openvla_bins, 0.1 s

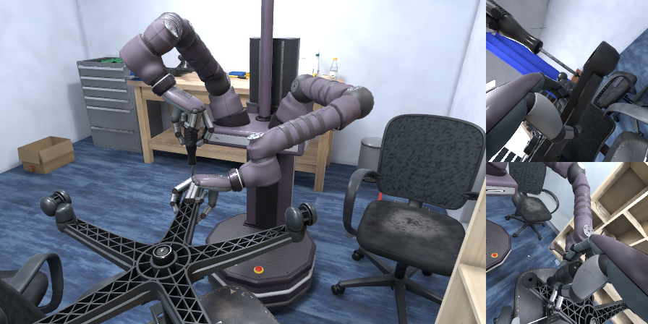R -141 -59 869, 0 91 41, 100 2 -4, 28, tips 14 19 139, 24 61 141, 7 63 140, -9 37 57, -23 36 52. L -155 140 876, -57 82 6, 82 56 14, 44, tips 15 -9 140, 24 -67 142, 5 -70 141, -9 -36 58, -23 -36 52. Camera 1370, 0 -91 -41

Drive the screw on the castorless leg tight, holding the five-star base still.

128 128 128 128 168 146 29 128 128 128 128 128 128 128 128 128 128 128 128 128 128 128 128 128 128 128 128 128 65 128 128 128 128 128 128 128 128 128 128 128 128 128 128 128
